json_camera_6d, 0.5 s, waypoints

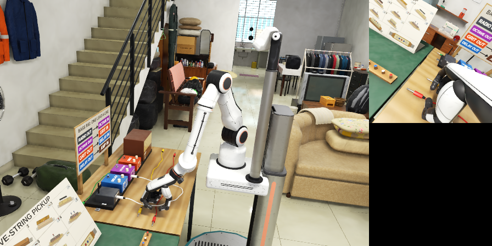R -143 428 1414, -9 98 17, -99 -11 9, 14, tips 25 42 155, 24 91 156, 9 62 106, -14 57 94, -31 55 85. Base. Camera 910, 6 -94 -33
{"arm": {"position": [-0.143, 0.428, 1.414], "rotation": [-0.111, 0.163, -0.980, -0.990, -0.108, 0.094], "gripper": 0.014, "thumb": [0.025, 0.042, 0.155], "index": [0.024, 0.091, 0.156], "middle": [0.009, 0.062, 0.106], "ring": [-0.014, 0.057, 0.094], "little": [-0.031, 0.055, 0.085]}, "base": [0.000, 0.000, 0.000]}

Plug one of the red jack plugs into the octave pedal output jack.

{"arm": {"position": [-0.147, 0.456, 1.399], "rotation": [-0.103, 0.161, -0.981, -0.991, -0.105, 0.087], "gripper": 0.011, "thumb": [0.025, 0.044, 0.155], "index": [0.024, 0.089, 0.156], "middle": [0.009, 0.062, 0.105], "ring": [-0.014, 0.057, 0.094], "little": [-0.030, 0.055, 0.085]}, "base": [0.000, 0.000, 0.000]}
